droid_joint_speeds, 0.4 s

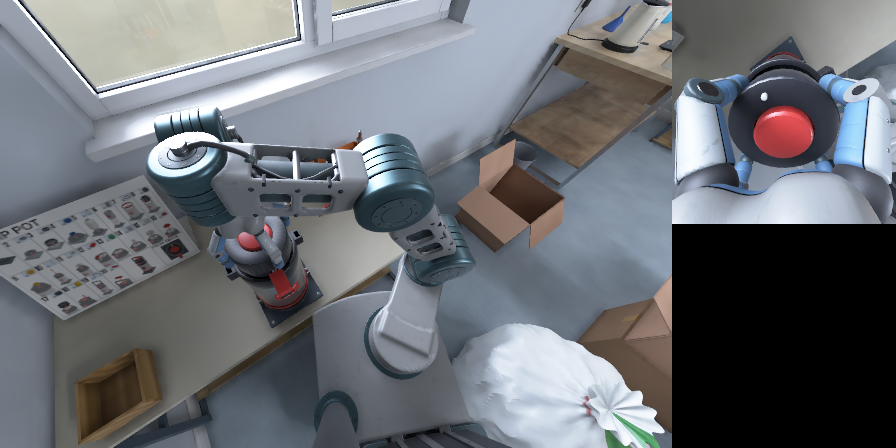R joints 33 -122 26 64 77 90 156, 280 286 327, 0 -1 -100, -81 -58 0, 123, tips 0 -70 158, 71 0 158, 0 72 158, -72 0 158. Torso joints 583. Base. Camera 9 154 782, 53 -8 -84, -14 -99 0

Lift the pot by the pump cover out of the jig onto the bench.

[-0.05, 0.04, -0.04, 0.04, -0.01, 0.00, 0.02, 0.32, 0.000, 0.000, 0.000, 0.000, 0.000, 0.000, 0.000, 0.000, 0.000, 0.000, 0.000, 0.000, 0.001, 0.000, 0.000, 0.000]
